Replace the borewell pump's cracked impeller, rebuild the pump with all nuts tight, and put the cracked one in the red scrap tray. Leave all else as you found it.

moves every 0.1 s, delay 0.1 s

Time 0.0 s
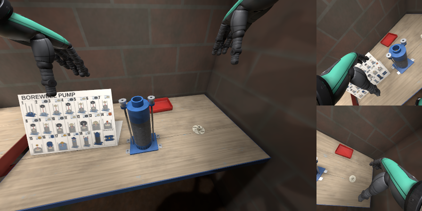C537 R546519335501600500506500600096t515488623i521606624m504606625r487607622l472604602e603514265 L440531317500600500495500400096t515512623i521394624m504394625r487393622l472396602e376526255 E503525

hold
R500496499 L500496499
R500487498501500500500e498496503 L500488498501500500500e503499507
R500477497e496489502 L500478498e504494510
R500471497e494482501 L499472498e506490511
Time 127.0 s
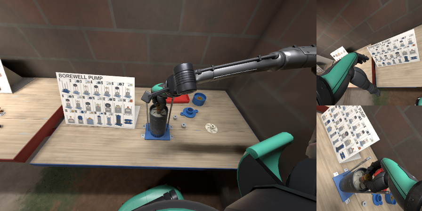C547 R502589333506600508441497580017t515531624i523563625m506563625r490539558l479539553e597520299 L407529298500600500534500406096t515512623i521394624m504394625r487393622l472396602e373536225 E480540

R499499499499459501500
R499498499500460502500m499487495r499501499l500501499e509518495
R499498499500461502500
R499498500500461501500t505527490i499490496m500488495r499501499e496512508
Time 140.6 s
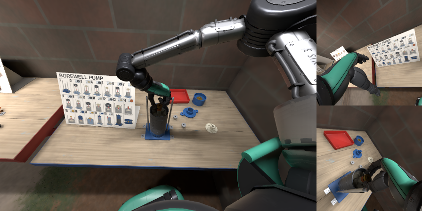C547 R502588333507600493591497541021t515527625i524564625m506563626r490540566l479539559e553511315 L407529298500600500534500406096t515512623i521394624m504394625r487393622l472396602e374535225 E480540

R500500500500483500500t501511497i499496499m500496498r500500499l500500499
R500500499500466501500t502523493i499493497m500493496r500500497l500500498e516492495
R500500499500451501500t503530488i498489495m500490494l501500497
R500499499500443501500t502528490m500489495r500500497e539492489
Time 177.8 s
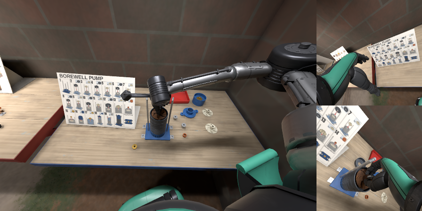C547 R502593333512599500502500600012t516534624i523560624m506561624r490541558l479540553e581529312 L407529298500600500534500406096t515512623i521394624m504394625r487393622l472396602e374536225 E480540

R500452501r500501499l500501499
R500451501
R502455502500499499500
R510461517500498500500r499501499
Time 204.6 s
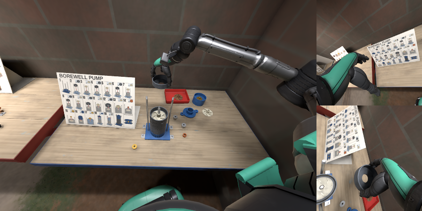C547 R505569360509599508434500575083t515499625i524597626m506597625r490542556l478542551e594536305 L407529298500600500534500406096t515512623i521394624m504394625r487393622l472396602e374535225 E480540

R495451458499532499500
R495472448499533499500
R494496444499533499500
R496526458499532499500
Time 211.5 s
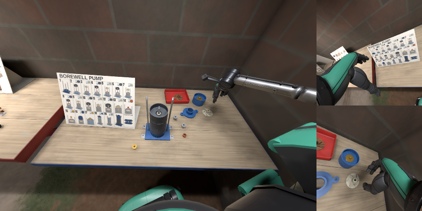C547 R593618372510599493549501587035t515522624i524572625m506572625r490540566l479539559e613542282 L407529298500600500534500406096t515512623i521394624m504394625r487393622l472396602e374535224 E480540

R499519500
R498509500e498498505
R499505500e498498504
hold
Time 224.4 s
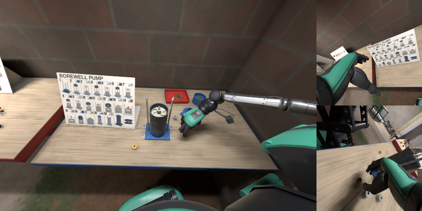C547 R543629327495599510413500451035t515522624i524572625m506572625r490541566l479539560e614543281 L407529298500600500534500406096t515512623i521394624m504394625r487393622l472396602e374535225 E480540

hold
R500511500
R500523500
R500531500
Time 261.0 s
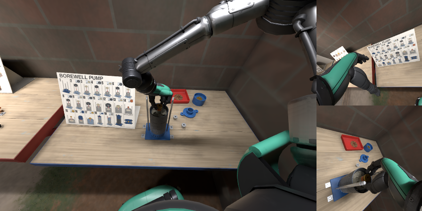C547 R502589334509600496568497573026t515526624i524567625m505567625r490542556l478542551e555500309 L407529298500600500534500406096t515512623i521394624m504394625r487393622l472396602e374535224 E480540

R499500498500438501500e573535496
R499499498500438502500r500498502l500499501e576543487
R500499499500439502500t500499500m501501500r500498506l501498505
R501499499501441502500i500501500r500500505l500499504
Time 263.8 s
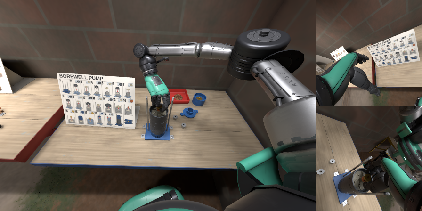C547 R502589334495600492560496420026t515526625i524568625m507568626r490540566l478540560e558528319 L407529298500600500534500406096t515512623i521394624m504394625r487393622l472396602e374535224 E480540

R500500500500503500500t500501500i500493500
R500500499500508500500t501511496i499494498m500495497r500500499l501500499
R500500499500516500500t502522492i498490496m500490495r500500497l501500497
R500500499500533500500t503523492
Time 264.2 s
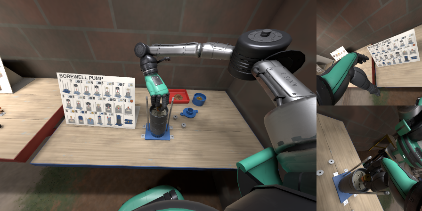C547 R502589334495600493552497415019t515530625i524563626m506564625r490540565l479540559e560528318 L407529298500600500534500406096t515512623i521394624m504394625r487393622l472396602e374535224 E480540

R501499499500548500500t502521493r500500497l501500497e533502494
R501499498500556501500r500500497
R500499498500557501500t502521493i498490497l500500498e549501484
R500499497500557500500t503524491i498489497m499490496r500500497l500500498
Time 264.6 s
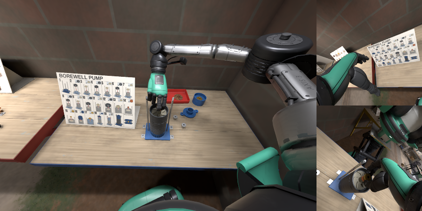C547 R502589334492600498497497400017t515531624i524564625m506563625r490540562l479540556e571529316 L407529298500600500534499406096t515512623i521394624m504394625r487393622l472396602e374535224 E480540

R499499497500558500500t503527489i498488496m499489495l500500498e551499474
R498499497500558501500t503528489i498487496m500488495r500501497l500501498
R498499497500557501500l500501498
R498499497500552501500e534498473
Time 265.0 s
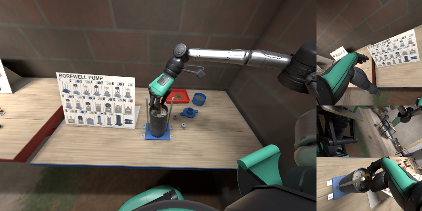C547 R502589334493600506418498443017t515530624i524563625m506562624r490540558l478540553e595530303 L407529298500600500534499406096t515512623i521394624m504394625r487393622l472396602e373535224 E480540

R498500498500548500500i497489496r500501499l500501499
R497500498500545500500
R497500498500542500500
R497500498500540500500t505529488m499489495r500501499l500501499
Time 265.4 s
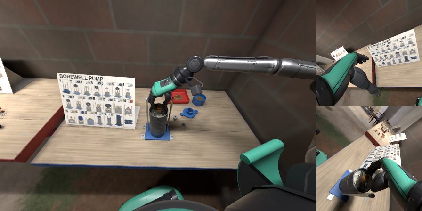C547 R502590334498600509400497501017t514530624i524562625m507562625r490541557l478541552e602529296 L407530298500600500534500406096t515512623i521394624m504394625r487393622l472396602e373535224 E480540

R498500498501540499500e501503500
R498500499501541499500
R498500500501543499500r499501499
R498500500501547499500
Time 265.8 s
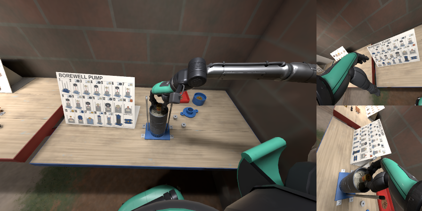C547 R503589333502600508417497556017t513531624i523563625m506563625r490542556l478542551e603529295 L407529298500600499534499406096t515512623i521394624m504394625r487393622l472396602e373535225 E480540

R498501501501552499500
R498500501501556498500e448483536
R499500502501557498500e439484534
R499500502501558498500 Le500501500
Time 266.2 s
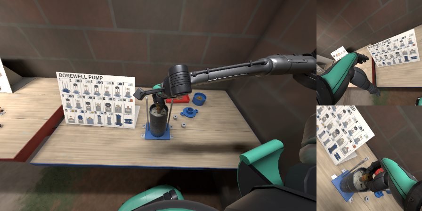C547 R502589333507600504485497599017t514531624i523563625m506564625r489543556l478542551e584523310 L407529298500600500534500406096t515512623i521394624m504394625r487393622l472396602e373535224 E480540

R499500503501558498500e439493523
R500501503500558497500e441481513 Le500500501
R501500502500558497500e445470504
R501500502500558497500e452473499
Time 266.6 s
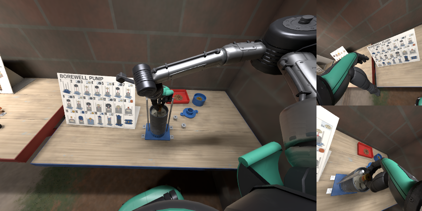C547 R502589333508600497562498578017t515531624i523563625m506563624r489543556l478542551e561516316 L407529298500600500534500406096t515512623i521394624m504394625r487393622l472396602e374535224 E480540

R502500502500557498500e459479496 Le501502503
R502500502500551498500e471489497
R502500502500542499500e480495498
R502500501499536499500e482491496
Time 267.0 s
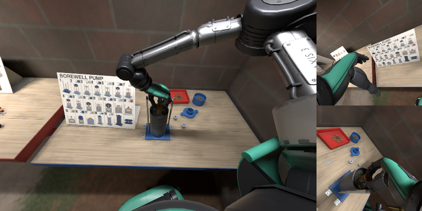C547 R502589333505600493598497521017t515531624i524564625m506563624r489543556l478542551e551510315 L407529298500600500534499406096t515512623i521394624m504394625r487393622l472396602e374536225 E480540

R502500500499528499500e482482491
R502500500500514499500
hold
hold
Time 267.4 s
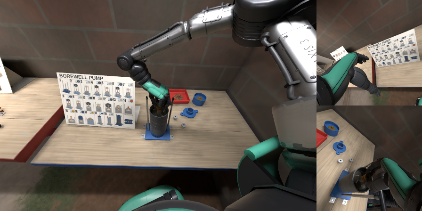C547 R502589334502600492598497482017t515531624i524564625m506563624r489543556l478542551e545505312 L407529298500600500534499406096t515512623i521394624m504394625r487393622l472396602e374536225 E480540

hold
R502499500t502514496i499493498m500494498
R502499500500496499500t500501500i500500501m500499500
R502499500500486499500t500499500i500501500m500501500
R501499500500474500500t500499500i500502500m500502500e500492496
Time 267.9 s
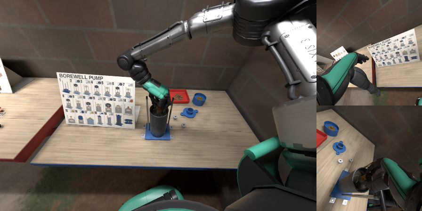C547 R502589333502600492599497483019t516530624i524564625m506563625r489543556l478542551e544505312 L407529298500600500534500406096t515512623i521394624m504394625r487393622l472396602e374536225 E480540

R501499500499459500500t500500499i500503499m500503499
R501499500500446500500t499499499i500503500m500504500e512483491
R502499501500439500500t499498499i500503500m501506500e525487493
R501500499500438501500t499498500i500501500m500502500e539498498
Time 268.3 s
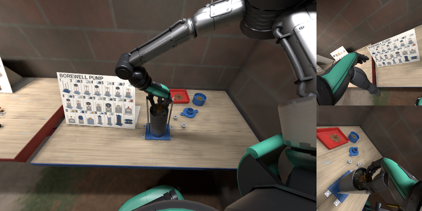C547 R502589334506600493593496536024t516528624i524567625m506566624r489543556l478542551e547501310 L407529298501600500534500406096t515512623i521394624m504394625r487393622l472396602e374536225 E480540

R500500499500438501500m500499500e552510501
R499499498500438501500i500499500e564522500
R499500498500438501500m500500501r500498503l500500502e573533495
R499500498500438501500r500498506l501498505e578543487
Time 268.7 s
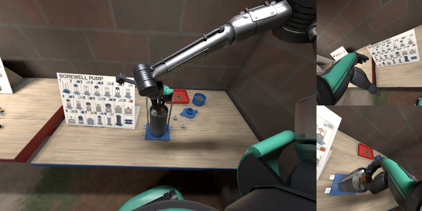C547 R502589334509600500531497595027t515525624i524568625m506567624r489543556l478542551e567504309 L407529298500600500534500406096t515512623i521394624m504394625r487393622l472396602e374536225 E480540

R500498499501439501500r500499504l501497506e574548478
R501498499501441501500i500501500r500501505l500499503
R501498500501447502500r500500505l500500502
R501500500500453502500l500500502
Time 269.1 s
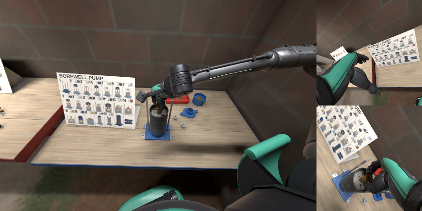C547 R502589333507600507447498585027t515525624i524568625m506568625r490541561l478540556e595520301 L407529298500600500534500406096t515512623i521394624m504394625r487393622l472396602e374536225 E480540

R501500501500458501500e519509484
R500499502500460501500
R500499502500461501500r500500501l501500501e505513499
R501499501500461501500
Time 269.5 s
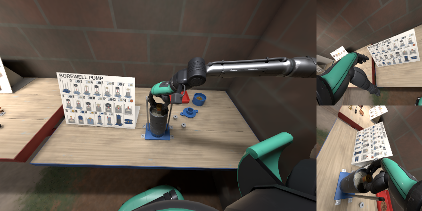C547 R502589333501600510405498531028t515525624i524568625m506568625r490541565l478540558e603526295 L407529298500600500534499406096t515512623i521394624m504394625r487393622l472396602e374536225 E480540

R502500501500459501500
R501499500499456501500m501501500l500499501
R499499498499453501500m501504500e476500522
R498499498500447501500m502507501
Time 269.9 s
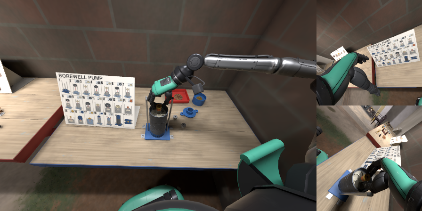C547 R502589333495600508404497473025t515526624i524569625m506565625r490541566l478539559e598529300 L407529298500600500534499406096t515512623i521394624m504394625r487393622l472396602e373535224 E480540

R499499500500441500500m501502500l501500500
R500500501499438500500e451500531
R500500503499438500500m499499500
R500500502500438500500e444498524
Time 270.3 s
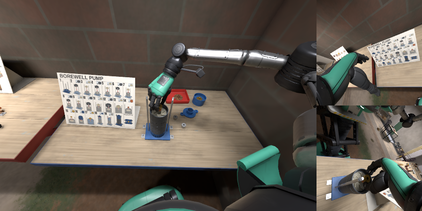C547 R502589334491600503446497416029t515525624i524569625m507569625r490541566l479539560e585529310 L407529298500600500534500406096t515512623i521394624m504394625r487393622l472396602e374536225 E480540

R499501500500438499500
R499501501500438499500e449497513
R499501501500442499500
R500500501500462498500
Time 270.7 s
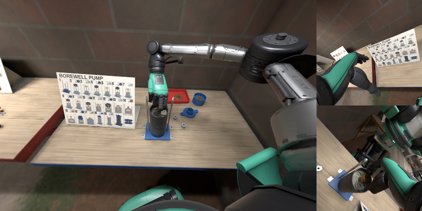C547 R502589334491599494531497405028t515525624i524569625m506569625r490541566l479539559e565529318 L407529298500600500534500406096t515512623i521394624m504394625r487393622l472396602e374536225 E480540

hold
hold
hold
Rt500501500i500498500m500497500
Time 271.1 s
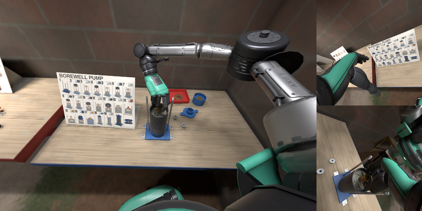C547 R502589334495600492560496420028t515525624i524569625m506568625r490541566l479539559e558528319 L407529298500600500534500406096t515512623i521394624m504394625r487393622l472396602e374536225 E480540

R500500499501502500500t500504500i500496500m500495500
Ri500496500m500495500
R501499500500503500500t500503500i500495500m500495500e502496499
R501499500500508500500t500498500i500495500m501500500
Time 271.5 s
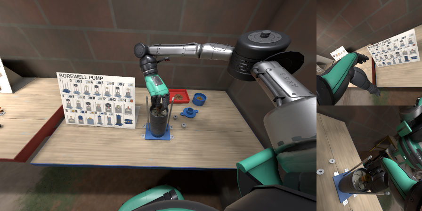C547 R502589333495600493559497419022t515528624i524565625m506565626r490541566l479539559e559528319 L407529298500600500534500406096t515512623i521394624m504394625r487393622l472396602e374536225 E480540

R500500500500517500500t501504499i500498499m500497499
R500500500500533500500t502516496i499495498m500492497r500500497l500500498
R500500499500548500500t502520494i498492497m499490496e532502494
R500499499500556500500t502519494i498490497m500490496r500500497l501500497
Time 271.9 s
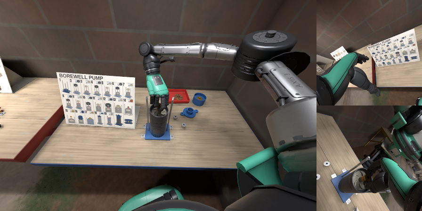C547 R502589334494600494536497407019t515529624i524564625m506563625r490541566l479539559e563529318 L407529298500600500534500406096t515512623i521394624m504394625r487393622l472396602e374536225 E480540

R500499498500557501500t502521493i498489496m500489495r500500497e549501484
R500499497500557501500t502523492i498487496m500488495l501501498
R499499497500558501500t502525491r500500497l500500498e550500475
R499499498499558501500t503523492i498490497m499490495l500500498
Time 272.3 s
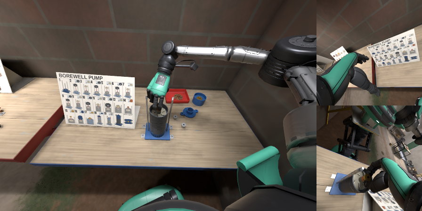C547 R502589334492600502457498410017t515530624i524562625m507562625r490540562l479539556e581529312 L407529298500600500534499406096t515512623i521394624m504394625r487393622l472396602e374536225 E480540

R499499498500557501500t503526490i498489496m499489495r500501497l500500498e541498471
R499500498500553500500l500501498
R498500498500548500500r500501497l500501498
R498500498500545500500
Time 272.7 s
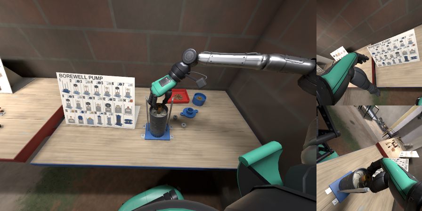C547 R502590334495600508405498469017t514530624i524562625m506562625r490541559l479540553e598529300 L407529298500600500534500406096t515512623i521394624m504394625r487393622l472396602e374536225 E480540

R498500498500542500500
R498500498500540500500t506526490r500501499l500501499
R498500499501540500500e501502500
R498500499501541499500
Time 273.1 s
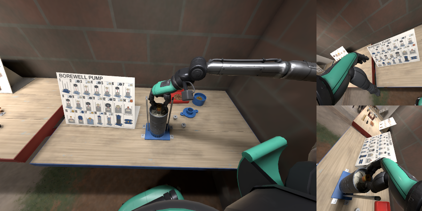C547 R502589333500600509404497529016t512530624i524561624m506562625r490542557l478541551e604528294 L407529298500600500534499406096t515512623i521394624m504394625r487393622l472396602e374536225 E480540

R498500499501543499500
R498500500501547499500
R499500500501552499500
R499500501501556498500t507525490m499487494r500501499e449481535
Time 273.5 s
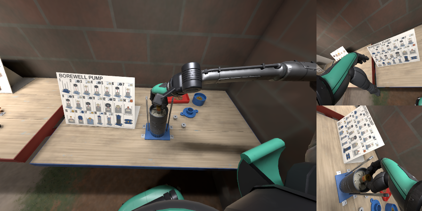C547 R502589333505600507447497585016t513531624i524562625m506563625r490542556l478541551e595526302 L407529298500600500534500406096t515512623i521394624m504394625r487393622l472396602e374536225 E480540

R499501502500558498500
R499500502501558498500
R500500502501558498500e440493523
R500500502500558497500e441480513 Le500499499
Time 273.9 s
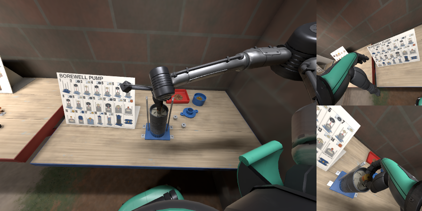C547 R502589334507600502516497599016t515531623i524562625m505562625r490543556l478542551e578522312 L407529298500600500534500406096t515512623i521394624m504394625r487393622l472396602e374536225 E480540

R501500502499558497500e444470504
R501500502500558497500e449471498
R501499502500558498500e460482497
R502499501500551498500e472492498
